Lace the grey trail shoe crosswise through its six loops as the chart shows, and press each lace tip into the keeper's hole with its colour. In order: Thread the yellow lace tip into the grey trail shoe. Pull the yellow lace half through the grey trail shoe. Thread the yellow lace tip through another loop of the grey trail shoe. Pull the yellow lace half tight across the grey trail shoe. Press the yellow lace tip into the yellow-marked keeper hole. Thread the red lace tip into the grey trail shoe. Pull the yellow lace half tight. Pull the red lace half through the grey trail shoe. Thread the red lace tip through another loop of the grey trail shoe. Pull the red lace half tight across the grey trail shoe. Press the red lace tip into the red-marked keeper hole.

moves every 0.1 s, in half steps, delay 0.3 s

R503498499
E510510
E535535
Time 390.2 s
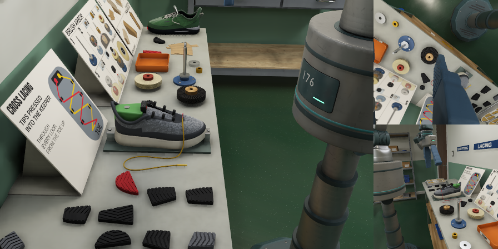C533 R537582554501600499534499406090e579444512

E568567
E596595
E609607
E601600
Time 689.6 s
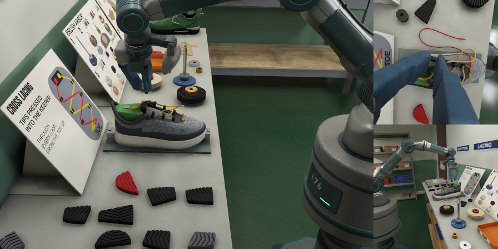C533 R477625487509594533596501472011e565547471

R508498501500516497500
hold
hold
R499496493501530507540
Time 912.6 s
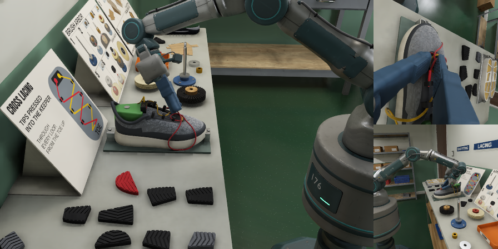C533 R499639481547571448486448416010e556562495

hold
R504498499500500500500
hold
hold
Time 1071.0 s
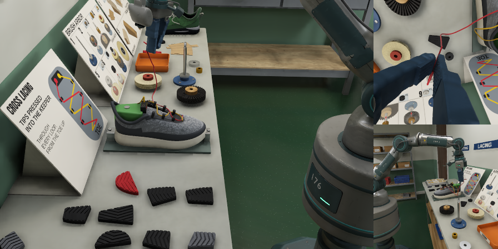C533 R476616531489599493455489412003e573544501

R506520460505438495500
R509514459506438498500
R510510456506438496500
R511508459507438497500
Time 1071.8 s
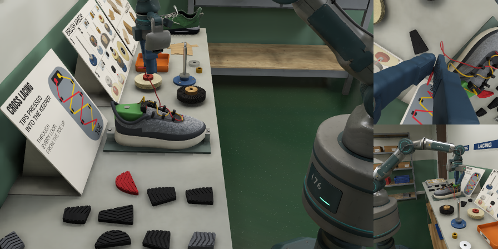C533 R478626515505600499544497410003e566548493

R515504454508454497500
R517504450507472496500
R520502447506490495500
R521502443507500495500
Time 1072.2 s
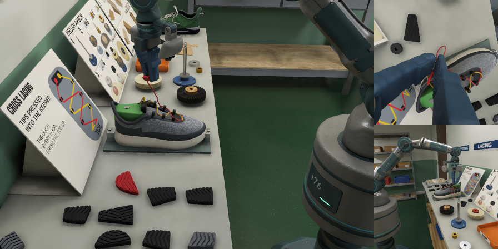C533 R480627506506600506577500436003e568544487

R521502439507502495500
R522502441503508493500
R522504445499518491500
R521506447495528489500
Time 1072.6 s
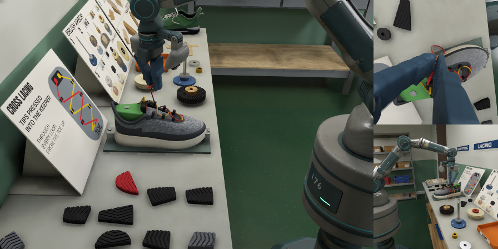C533 R483629496508599511582500443003e570541480

R520508448493536488500
R520508450492538488500
R519508455493538487500
R515502471494524492500
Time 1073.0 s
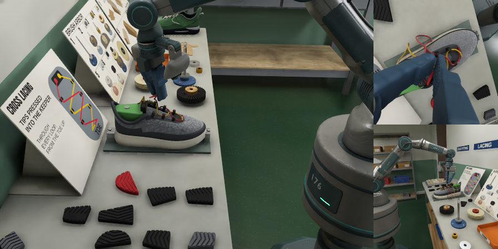C533 R488630482517598509572494431003e570542476

R507498488
R504496498498502499500
hold
hold
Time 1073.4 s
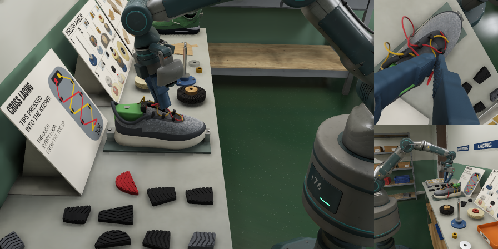C533 R491632475525597501555487418003e567545474

hold
hold
hold
hold
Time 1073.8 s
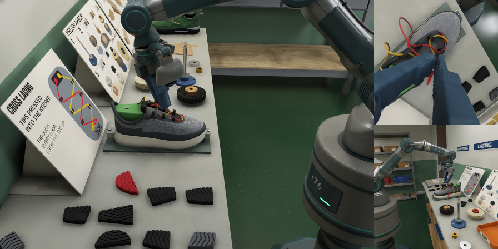C533 R491632475525597500554486417003e567545474

hold
hold
hold
R507506497496512492500
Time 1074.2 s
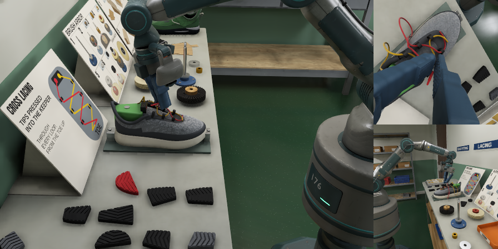C533 R491632475525597500555486417003e567545474

R512512494491524484500
R513516494490530482500
R517510491490532482500
R519506490489532483500
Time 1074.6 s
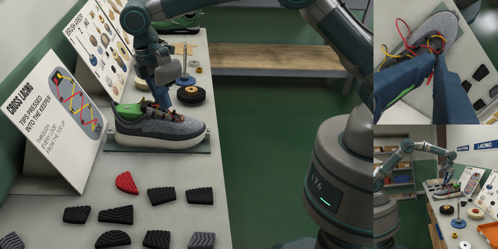C533 R491632474527596498551484416003e566546475

R518506490490528484500
R511502494494516489500
R506500496498506495500
hold
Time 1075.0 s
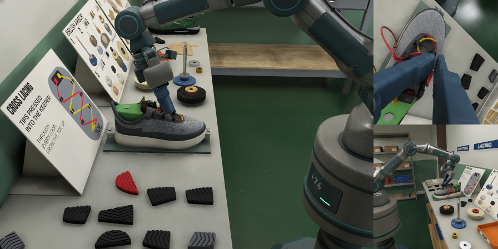C533 R494635473538591484528472408003e561551479

hold
R503500499506502500500
R501504498513504500500
R499504496510506501500
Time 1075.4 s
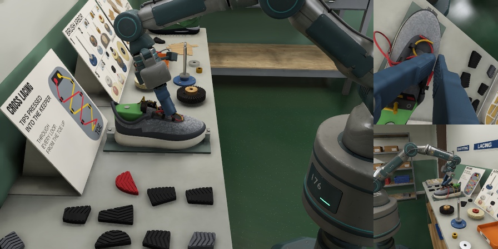C533 R495636472541588478519468407003e560553480

R495502494504508501500
R493500496501508504500
R491500496500508508500
R491500496499508512500
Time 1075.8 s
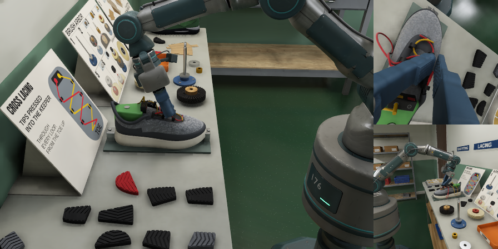C533 R494637472541590482516474405003e560553479

R491500496499506512500
hold
R500498498
hold
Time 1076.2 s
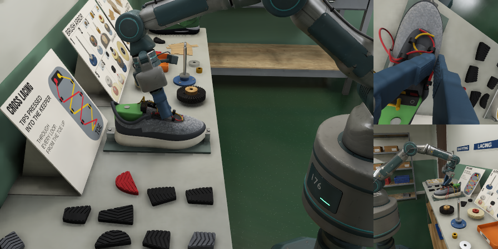C533 R492638471534592480512474404003e561552479

hold
R498500498497502507500
R494500499491502513500
R494500499491500517500
R494502499493500517500
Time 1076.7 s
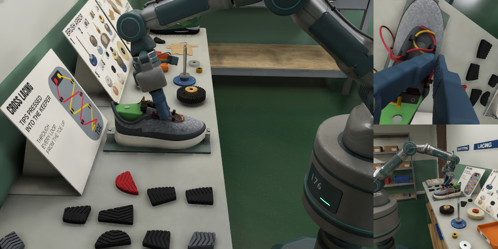C533 R491638471532592479512474404003e562551479

R494500497494500519500
R494502497497500518500
R496500499498500512500
hold
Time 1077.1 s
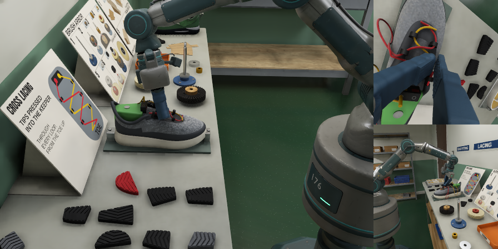C533 R490639471522594474514470406003e565547481

hold
R500498498500500502503
hold
hold
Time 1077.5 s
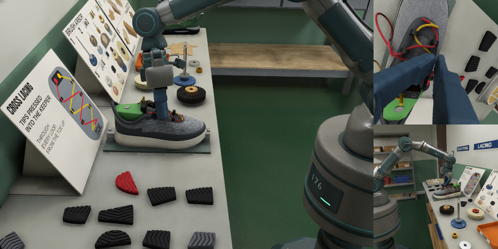C533 R489639471515595472516469406003e568544481

hold
hold
R502492500
R504480499
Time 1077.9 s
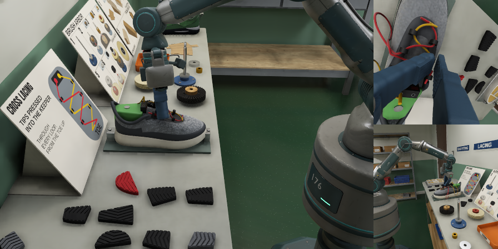C533 R489638470514595471516469406005e569543481

R508464500
R512458500
R510470500
R506488499
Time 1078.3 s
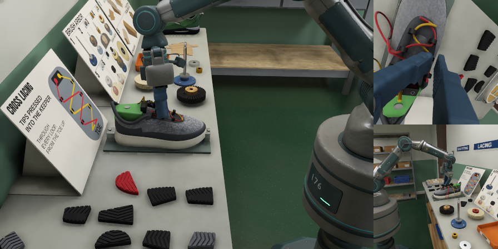C533 R489637470514595471516469406008e570542481

hold
hold
R502496498
hold
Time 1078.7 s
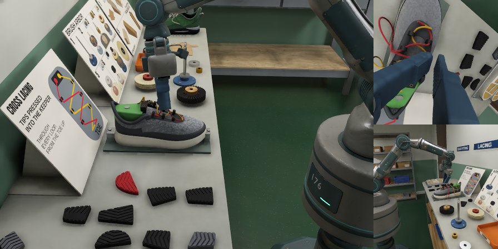C533 R491631470514595471516469406008e572540481

hold
R501496496510472514500
R501492494517444526500
R503488490521432531500
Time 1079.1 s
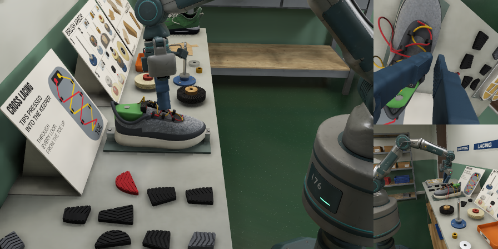C533 R491631470514595471516469406008e572540481

R500490494521432533500
R499492495521434533500
R499492492521434531500
R499498493520434531500
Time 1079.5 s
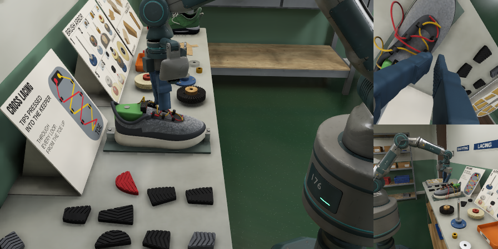C533 R490631470508598482543480412008e577536477

R501504494522432531500
R501508497521432532500
R502508495519434531500
R501510496521434532500
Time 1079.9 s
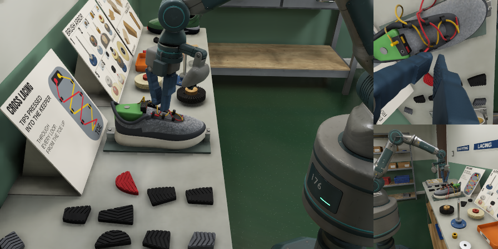C533 R490630468490599496583507444008e586529473

R501510496520438530500
R502504498512462518500
hold
hold
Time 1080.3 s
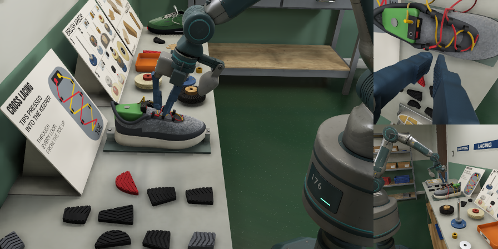C533 R489633468464593499593536500008e595524472

R502498498500500500500
hold
hold
R504496503503514496503
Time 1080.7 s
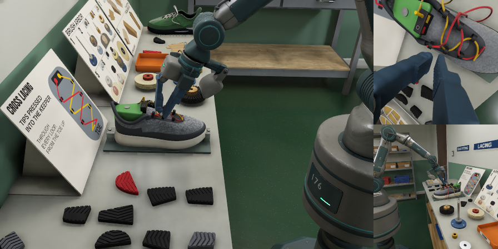C533 R489634467457590497589543518008e597523472

R505494507508526491503
R503492506509532489503
R503492508511534489495
R506490512514544486500
R507488516517558483500
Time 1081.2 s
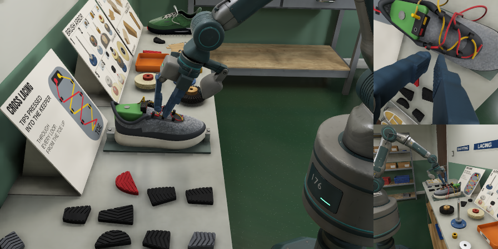C533 R490634468460592504591539510011e596524471

R506488515520564481500
R505490513520564481500
R506494511520564480500
R505500506520564478500
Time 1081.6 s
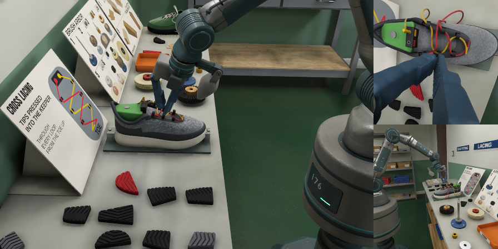C533 R490632471475594524594530483002e590527467

R503504505520564479500
R504506502520564480500
R504506501519564479500
R506506499517560480500
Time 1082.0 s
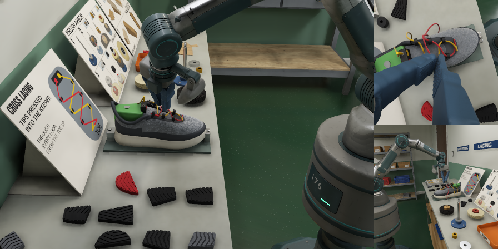C533 R491631473505590543580522444002e575538462

R504504500512538486500
hold
hold
hold
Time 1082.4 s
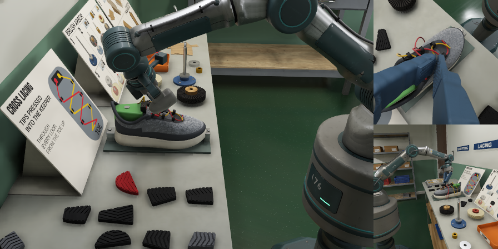C533 R490632473538581545550523417002e558557460

R502502501494508500500
R504502501490514499500
R505502504490516497500
R506502502490518497500
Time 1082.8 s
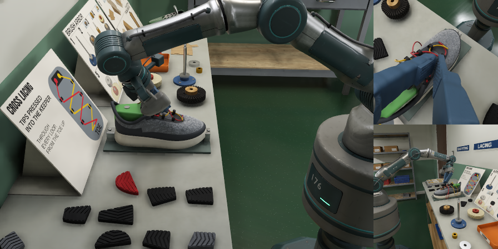C533 R491632473543579545546524414002e555561460

R503504503490518499500
R503500503490518500500
R503500503488516497500
R504502501488516498500
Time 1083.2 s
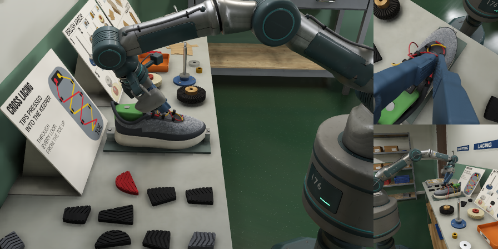C533 R491633474548581534536517408002e553564464

R502508500490516498500
R502506498492514499500
R502504498496508499500
hold
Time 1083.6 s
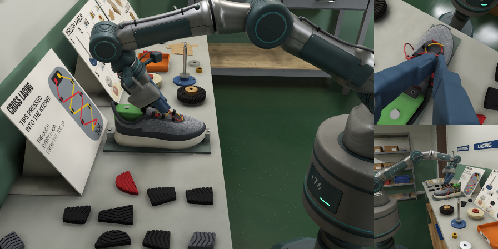C533 R491634474553582521524509403002e551567468

hold
R503500496
R501500496
R499502496500500502500
R499502496497502504500
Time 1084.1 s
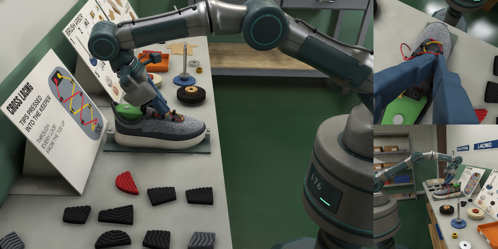C533 R491635474555582514518505402002e550569470

R500502498495502507500
R500500498492502513500
R500500498490504515500
R500498498490504515500
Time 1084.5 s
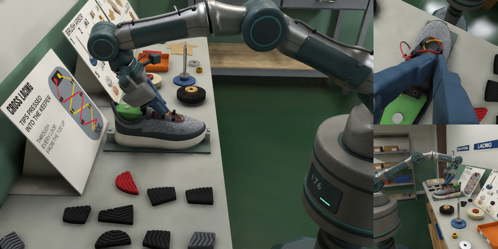C533 R490636474554583513517505402002e549569470

R500498498490504513500
R500498498490504513500
R500498500493502509500
hold
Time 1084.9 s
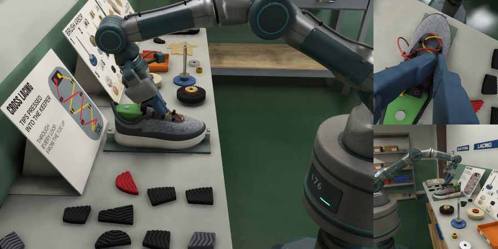C533 R490636474547588507515500401002e554562472

hold
hold
hold
R506488499
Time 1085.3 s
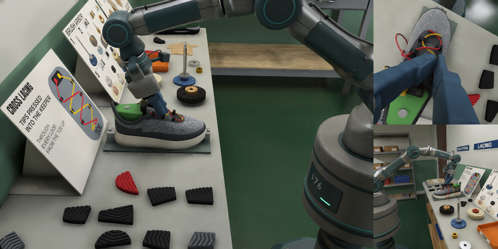C533 R489636474541591501513495401002e556558474

R508478497500496502500
R510476499501474510500
R508482499499450520500
R507486497498436526500
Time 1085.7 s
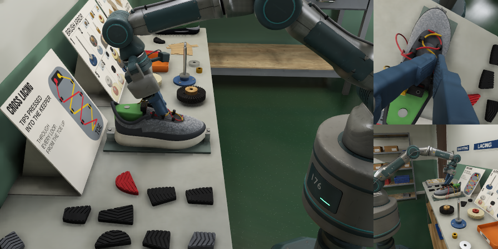C533 R489636474541591501513495401002e557557474

R503490497499432529500
R499496493500430529500
R497500491500430529500
R497502487500430528500
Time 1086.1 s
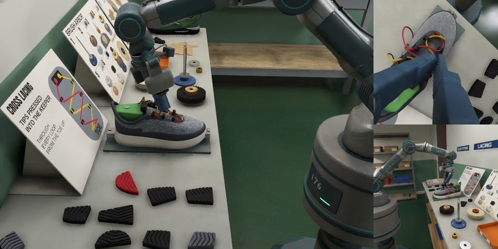C533 R490632474527596510543498410002e565546471

R498500486497428530500
R497500485496428530500
R497500486497430529500
R496502484498430529500
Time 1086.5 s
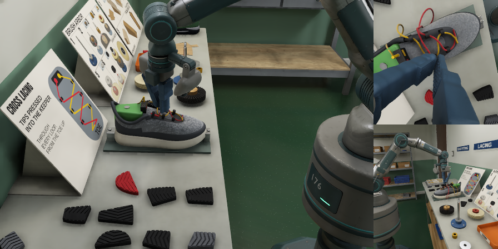C533 R490633472502599516578508439002e579534469

R499502486498436527500
R501498492500460518500
hold
R500498498
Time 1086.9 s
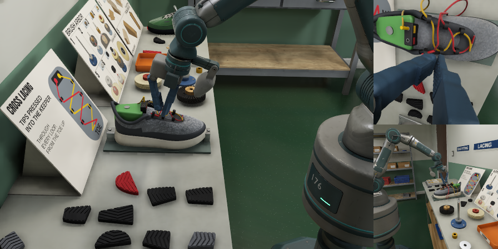C533 R489634469471596506595529493002e591526471

hold
R504496502502504500500
R510492523510522499500
R513490545518540499500
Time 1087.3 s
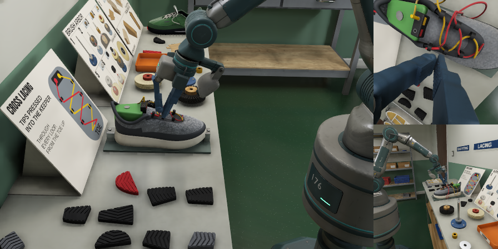C533 R488634468463593499593537509002e594525472

R511496552520542498500
R509504545518536499500
R506504527512522500500
hold
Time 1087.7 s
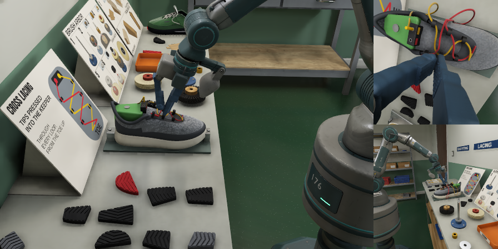C533 R490634473465593511593536498002e594525471

hold
hold
R502502501
R500506502
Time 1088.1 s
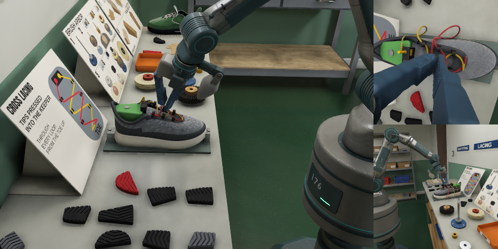C533 R490634479468591525592536485002e592526470

R500508502
R500506502
R498502500
R496500499
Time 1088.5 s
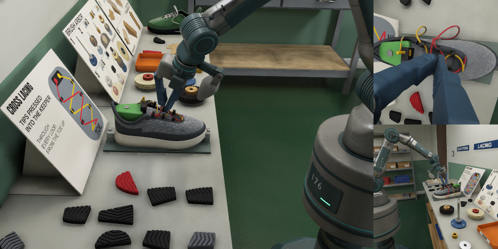C533 R490635479468591525592536485002e592526470

R496498499
R493496498
R493496496
R494498493
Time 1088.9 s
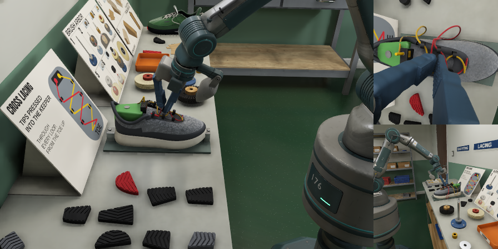C533 R489637480468591525592536485002e590527470

R496498493
R497498495
R499496496
R501496498
